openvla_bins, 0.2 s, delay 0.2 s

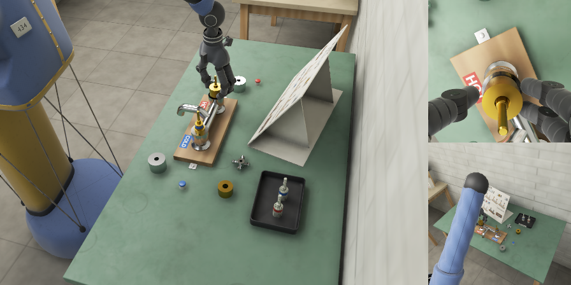R 4 -186 1263, 4 69 72, 70 49 -51, 47, tips 0 -35 177, 15 34 178, -15 34 178. Base. Camera 894, -3 -69 -72

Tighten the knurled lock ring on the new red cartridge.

128 128 128 128 128 128 76 128 128 128 128 128 128 128 128 128 128 128 128
